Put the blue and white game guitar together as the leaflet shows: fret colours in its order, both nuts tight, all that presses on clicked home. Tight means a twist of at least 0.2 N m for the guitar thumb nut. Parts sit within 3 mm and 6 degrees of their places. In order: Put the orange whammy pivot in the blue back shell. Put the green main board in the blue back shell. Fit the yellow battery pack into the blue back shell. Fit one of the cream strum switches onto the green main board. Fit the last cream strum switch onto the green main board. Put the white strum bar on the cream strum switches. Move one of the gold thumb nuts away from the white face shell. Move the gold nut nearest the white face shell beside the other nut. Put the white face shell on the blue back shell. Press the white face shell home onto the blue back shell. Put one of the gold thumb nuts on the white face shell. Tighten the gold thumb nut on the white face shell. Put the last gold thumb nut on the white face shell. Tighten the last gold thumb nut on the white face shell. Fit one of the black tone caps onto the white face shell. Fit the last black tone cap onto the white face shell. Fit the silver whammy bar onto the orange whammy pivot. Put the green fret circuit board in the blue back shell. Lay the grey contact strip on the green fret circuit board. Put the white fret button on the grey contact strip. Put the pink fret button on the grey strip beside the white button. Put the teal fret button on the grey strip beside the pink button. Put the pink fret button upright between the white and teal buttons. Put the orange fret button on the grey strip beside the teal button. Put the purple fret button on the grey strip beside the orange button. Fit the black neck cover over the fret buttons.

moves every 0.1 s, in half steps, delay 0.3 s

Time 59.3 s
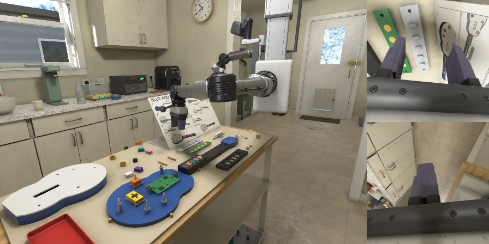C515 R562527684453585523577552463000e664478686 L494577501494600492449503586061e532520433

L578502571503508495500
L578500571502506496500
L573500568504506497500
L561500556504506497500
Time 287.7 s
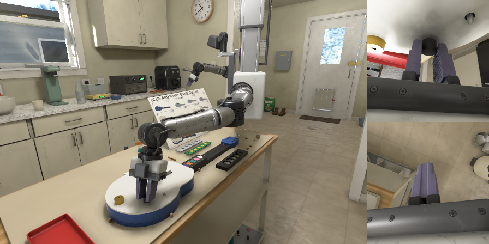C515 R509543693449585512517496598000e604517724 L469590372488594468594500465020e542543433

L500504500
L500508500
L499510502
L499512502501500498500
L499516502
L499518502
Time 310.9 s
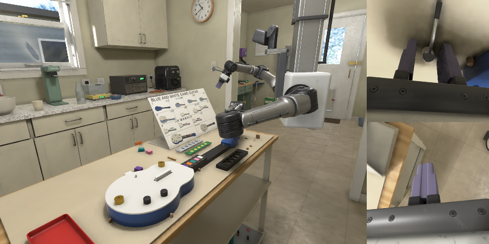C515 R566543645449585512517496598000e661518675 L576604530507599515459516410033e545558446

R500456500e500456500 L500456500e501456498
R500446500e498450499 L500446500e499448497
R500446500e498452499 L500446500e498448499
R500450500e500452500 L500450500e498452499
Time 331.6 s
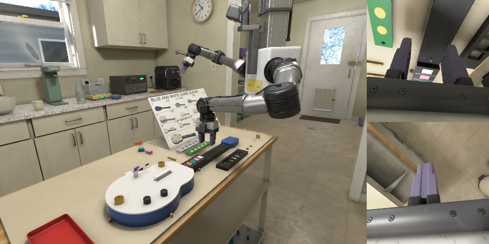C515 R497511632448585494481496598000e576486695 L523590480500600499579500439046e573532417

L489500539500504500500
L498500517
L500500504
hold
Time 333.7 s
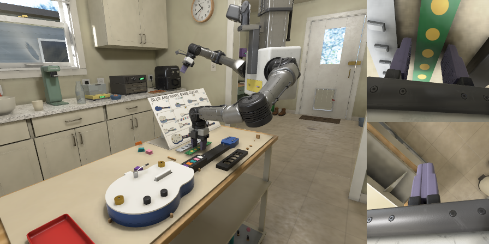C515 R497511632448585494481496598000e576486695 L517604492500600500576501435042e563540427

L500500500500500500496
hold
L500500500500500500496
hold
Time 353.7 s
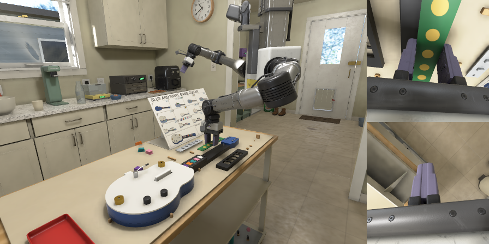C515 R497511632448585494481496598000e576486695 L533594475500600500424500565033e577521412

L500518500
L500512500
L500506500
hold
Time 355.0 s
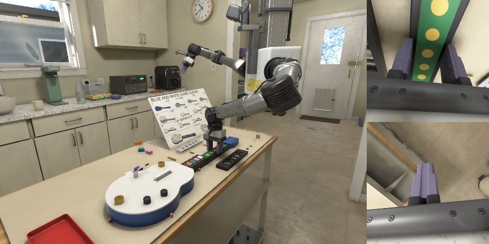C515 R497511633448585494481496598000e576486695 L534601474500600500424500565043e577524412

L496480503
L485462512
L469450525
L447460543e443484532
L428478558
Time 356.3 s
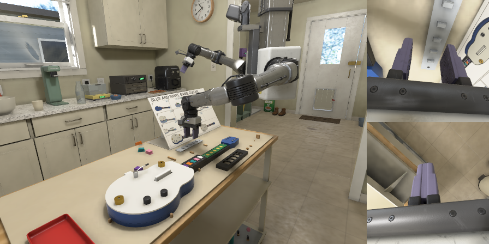C515 R497511633448585494481496598000e576486695 L504590500500600500424500566043e550523434

hold
hold
L504510502500500500508
L506524505e497506505
L509540509500498500500
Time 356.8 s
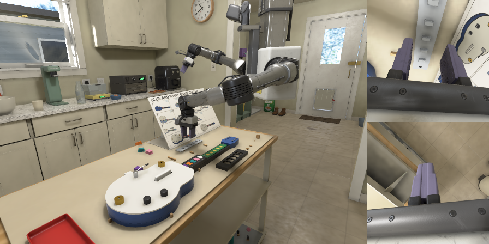C515 R497511633448585494481496598000e576486695 L503590500500600500424500566043e549523436

L509550509
L507546504
L504534500
L500522500
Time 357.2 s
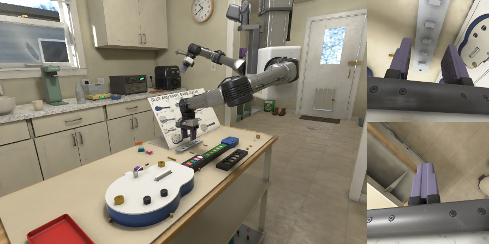C515 R497511633448585494481496598000e576486695 L504597502500600500424500565051e548526438

L499514502
hold
hold
hold
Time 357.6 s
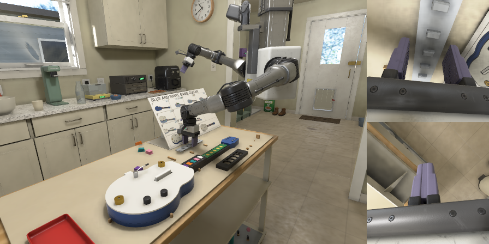C515 R497511633448585494481496598000e576486695 L505604502500600500424500565051e548529439

L501500498500500500496
hold
L500500500
hold
L500500500500500500496
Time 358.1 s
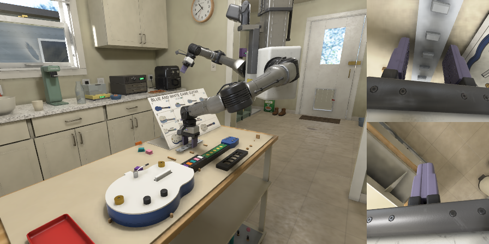C515 R497511633448585494481496598000e576486695 L505604502500600500424500565051e548530438

L500500500
L500500500500500500496
hold
L500500500500500500496
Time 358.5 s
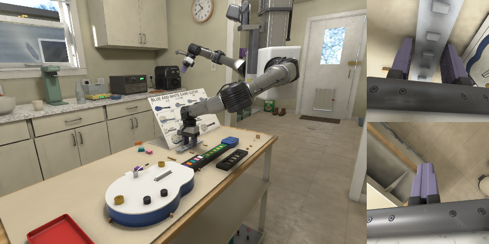C515 R497511633448585494481496598000e576486695 L505604502500600500424500565043e548530438

hold
L500500500500500500496
hold
L500494500500500500496
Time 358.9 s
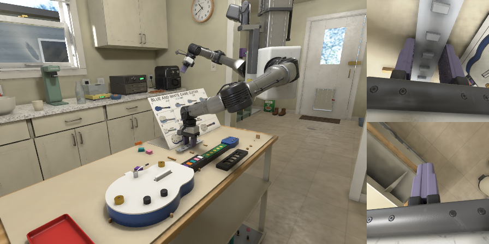C515 R497511632448585494481496598000e576486695 L505604502500600500424500565037e548530439

L500484500
L504464496
L513440488
L529436470
L554454447e545464442
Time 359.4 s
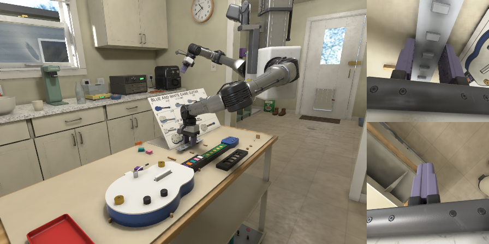C515 R497511633448585494481496598000e576486695 L506600502500600500424500565037e549528437

L573482431
L577504427
L576518429
L575522432
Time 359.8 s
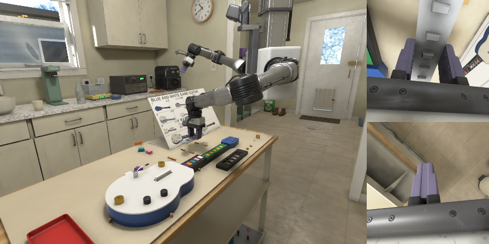C515 R497511632448585494481496598000e576486695 L516590492499600500424499565037e558521425

L562518444
L540512462
L519506480
L506502492
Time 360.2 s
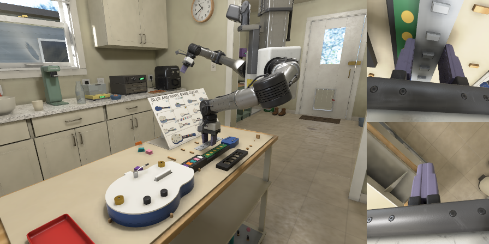C515 R498511632448585494481496598000e576486695 L533594476500600501424499565037e575521413

hold
hold
hold
L499508502
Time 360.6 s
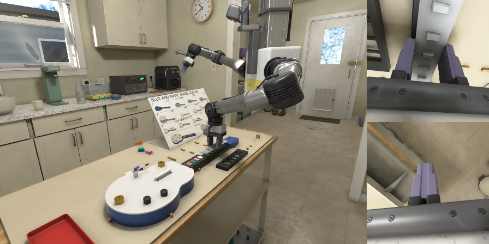C515 R497511633448585494481496598000e576486695 L534595474500600500424500565037e579521411

L501518503
L502520501
L503518499
L500516500
L500512500
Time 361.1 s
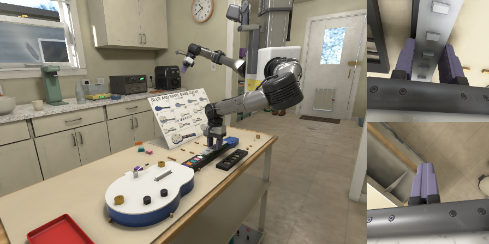C515 R497511633448585494481496598000e576486695 L534597475500600500424500565037e578522412

L500506500
hold
hold
L500502500501500498510
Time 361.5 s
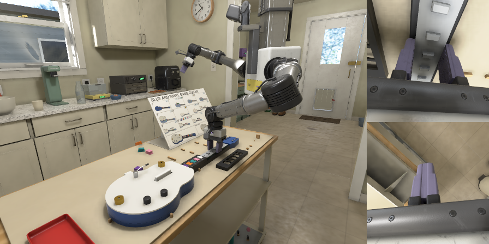C515 R497511632448585494481496598000e576486695 L534600474500600500424499565037e578523412

hold
hold
hold
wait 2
L500494500
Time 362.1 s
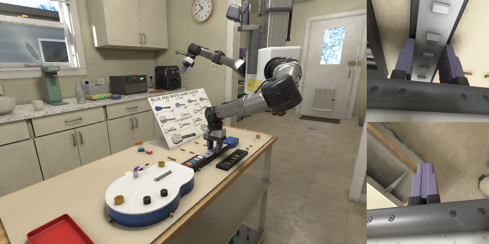C515 R497511632448585494481496598000e576486695 L534600474500600501424500565046e578524412

L500484500
L501464494500492500500
L499442484500478500500e518468487
L497434462498466499500
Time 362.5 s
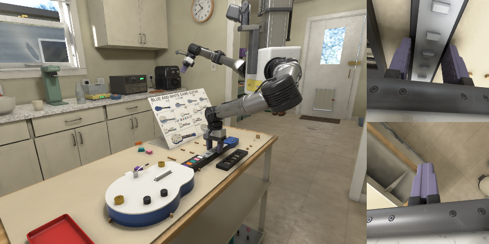C515 R497511633448585494481496598000e576486695 L535599475501600501424500565047e578523412

L492442431498458499500
L491460411500454500500
L492478400500452500500
L492490397500454500500
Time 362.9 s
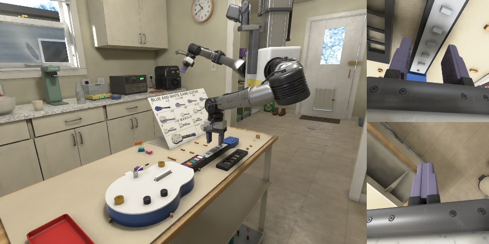C515 R497511633448585494481496598000e576486695 L533585463500600500409500541047e586516407

L490494396500454500500
L489492394500454500500
L491492394498454499500
L490494396498454499500
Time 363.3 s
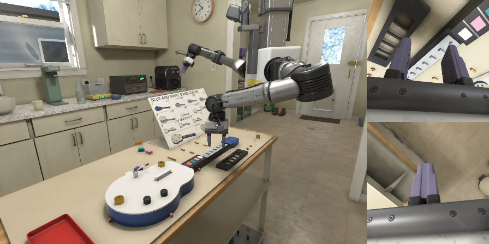C515 R497511633448585494481496598000e576486695 L531582441500600501400500507047e599514403

L489494398500454500500
L490492396500454500500
L491492394498454499500e508492497
L491494394498454499500e500492500
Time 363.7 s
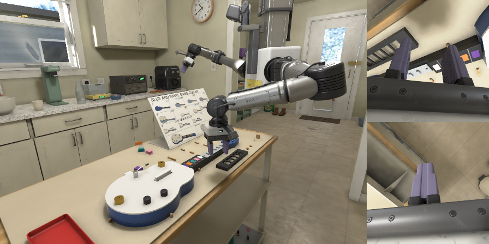C515 R497511633448585494481496598000e576486695 L529581421501600501403501476047e606513401

L488492395499454502500e493496501
L491494399499454502500
L491494403498456499500
L491494419498464499500
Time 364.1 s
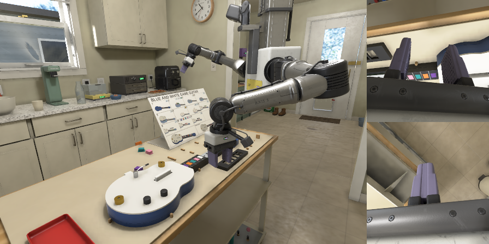C515 R497511632448585494481496598000e576486695 L527579397500600501417501444047e606512401

L493496447497476501500
L497500471497488501500
L498500490500496500500
hold
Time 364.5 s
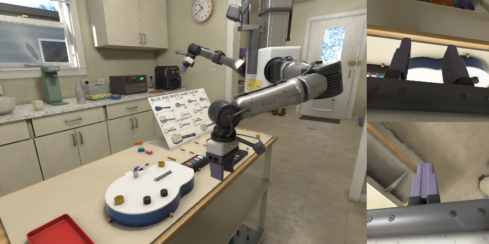C515 R497511632448585494481496598000e576486695 L526578379500600500436500423047e602513402

L499500502
hold
hold
B500499499
B503497491
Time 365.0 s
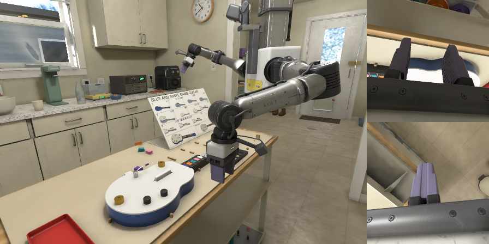C515 R497511633448585494481496598000e576486695 L525578379500600501437501422047e601513402

B508492476
B513486459
B519482446
B523480437
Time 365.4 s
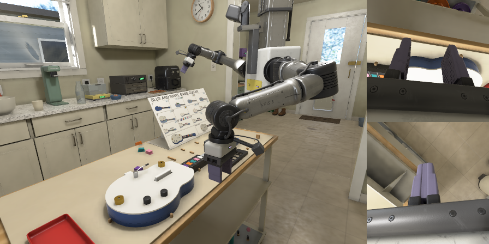C515 R499511640448585496486496599000e579486698 L515578385500600501433500426047e595513405

B525480434
B525482436
B522485443
B518489454
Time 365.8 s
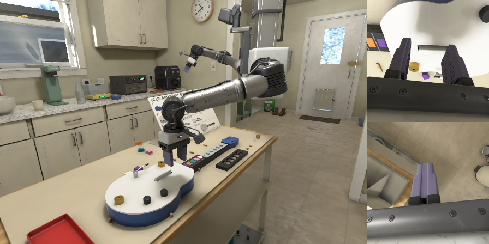C515 R507511672448585506505496600000e596486712 L474578419500600501420501440047e558513421

B512494470
B505497487
hold
hold
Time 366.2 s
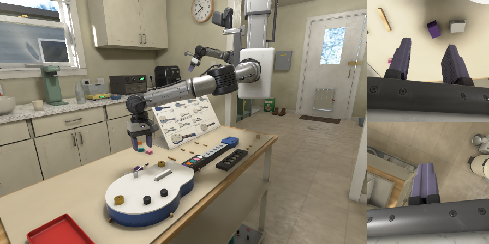C515 R515511689449585512517496598000e610486719 L451578442500600501413501450047e531513437

hold
hold
hold
hold
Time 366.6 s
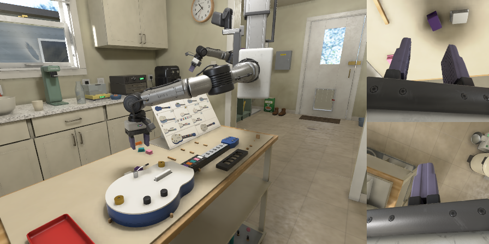C515 R515511689449585512517496598000e610486719 L452578441500600500414501450047e531513437

hold
L495508488500494500500
L488518476500488500500
L481530461500480500500
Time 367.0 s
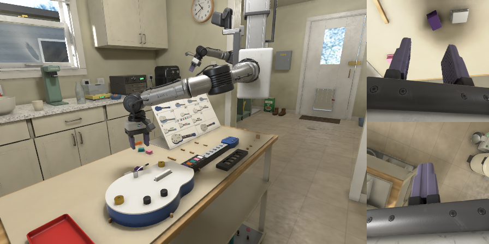C515 R515511689449585512517496598000e610486719 L452578441500600501414501449047e531513437

L477538452499476502500
L476538450499474502500
L479534453497476501500
L484526465498484499500
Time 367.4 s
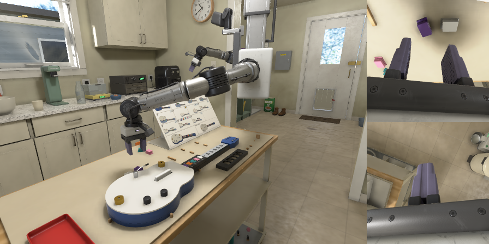C515 R515511689449585513517496598000e610486719 L448584434500600501421501438047e526516440

L490516479500490500500
L496506491
L499502497
hold
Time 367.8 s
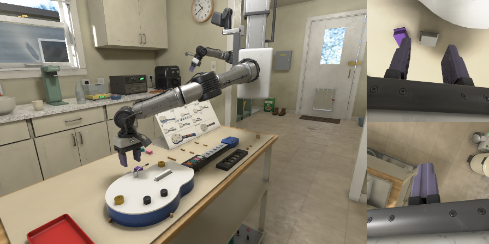C515 R515511689449585513517496598000e610486719 L444590426500600500430500428047e520520446

hold
L496510503496498496496
L492524507491498491500
L488538514487500487500
L489546512484500483500
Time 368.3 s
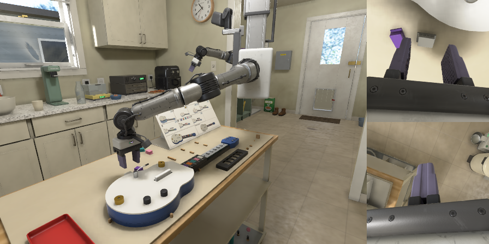C515 R515511689449585512517496598000e610486719 L444590426500600500431500428047e519521447

L495546506487498487500
L500536500492498494500
L504524496
L502514496
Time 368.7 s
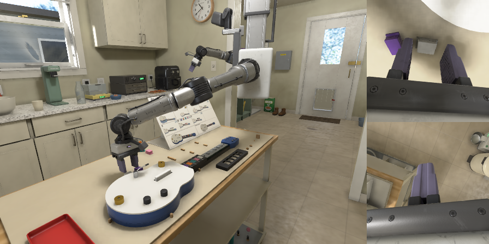C515 R515511689449585513517496598000e610486719 L442599429511599490431500427043e510528459

hold
hold
hold
hold
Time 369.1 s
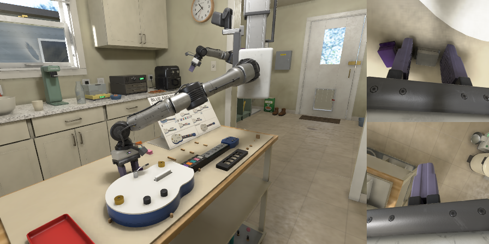C515 R515511689449585512517496598000e610486719 L443604428513598488432500427043e508531462

L500500500500500500460
L500500500500500500460
L500500500500500500460
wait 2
L500500500500500500466
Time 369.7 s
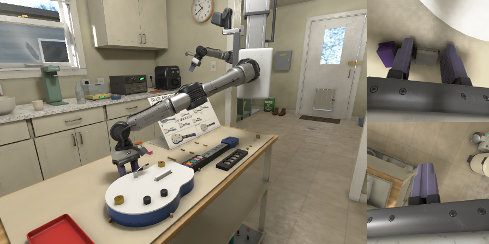C515 R515511689449585512517496598000e610486719 L443604428513598488432500427043e508531462

hold
hold
L500498500
L500490500
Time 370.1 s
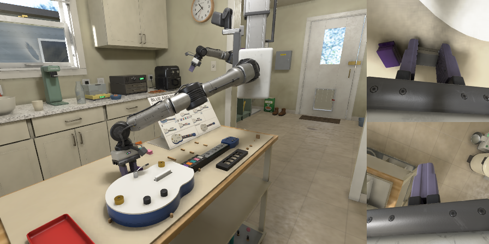C515 R515511689449585512517496598000e610486719 L443604428513598488432500427029e508531462

L500474500500498500500
L504448504500490500500
L510428512502482501500e531436448
L523424530502478501500e545436438
L539432551502476501500e561448432
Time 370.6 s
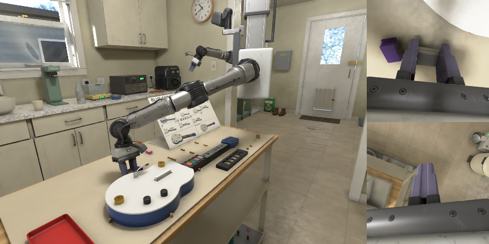C515 R515511689449585512517496598000e610486719 L443596429513599488435499424029e511526457

L554454570502476501500e567462438
L564478582502474501500e559476449
L567492585503474499500
L566498587503474499500
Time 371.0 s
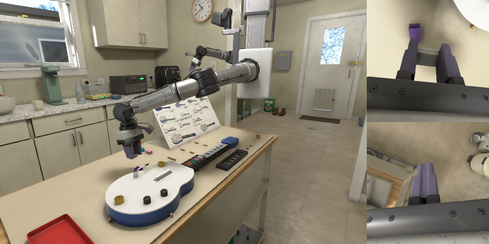C515 R515511689449585512517496598000e610486719 L452583441513599491450499413029e523514443

L566498587503474499500
L568500588503474499500
L568500588503474499500
L566500587501474498500
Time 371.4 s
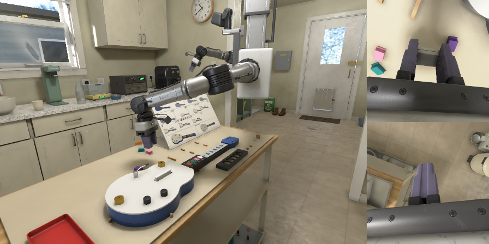C515 R515511689449585512517496598000e610486719 L465582457513599494465499406029e533513436

L565500589501472498500
L565500589503472499500
L568500588503474499500
L568500588502474496500e489494504
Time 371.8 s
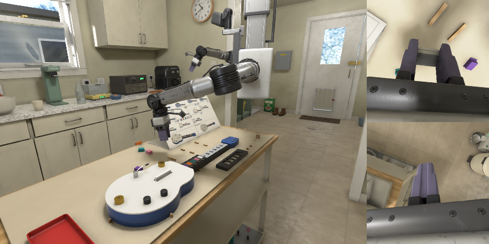C515 R515511689449585512517496598000e610486719 L479582476514599497485499401029e537513433

L568500588502474496500e484498510
L565500589501474498500e478504513
L566502587501474498500
L566500587502474496500
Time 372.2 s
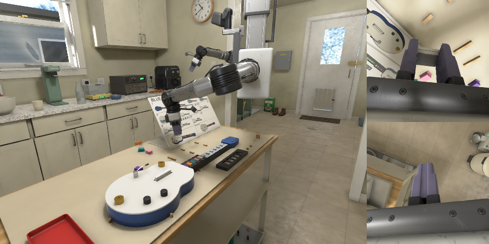C515 R515511689449585513517496598000e610486719 L494582495515599501505500400029e536512434

L564500586502476496500
L560498580502478496500
L545498561501482498500
L528500539501488498500
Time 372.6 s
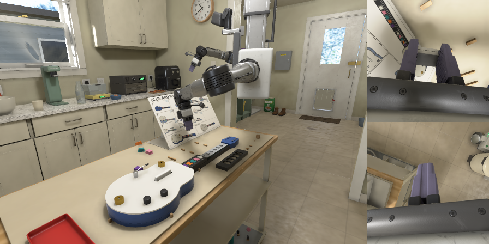C515 R515511689449585513517496598000e610486719 L510582516516599504526500403029e529514439

L513500518501494498500
hold
hold
hold
